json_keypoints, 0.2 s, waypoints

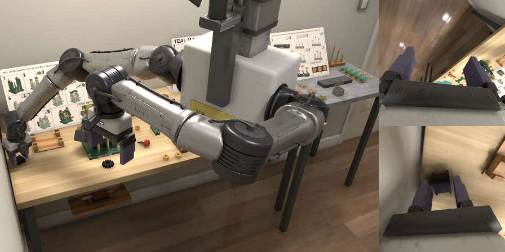R 317 -757 28, -1 -14 -99, -100 2 1, 42. L 440 -87 463, 0 0 -100, 0 -100 0, 94. Base. Camera 982 498 1043, -70 -47 -54, -59 80 7
{"right": {"points": [317.8, -740.2, 146.7, 347.6, -757.6, 27.7, 285.9, -756.6, 28.1]}, "left": {"points": [440.2, -87.2, 583.1, 440.3, -144.2, 463.2, 440.1, -30.2, 463.1]}, "base": [0.0, 0.0, 0.000]}

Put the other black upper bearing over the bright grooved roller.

{"right": {"points": [317.8, -740.2, 146.4, 336.7, -757.4, 27.4, 297.0, -756.8, 27.7]}, "left": {"points": [440.2, -87.1, 582.9, 440.3, -144.1, 462.9, 440.1, -30.1, 462.9]}, "base": [0.0, 0.1, 0.000]}
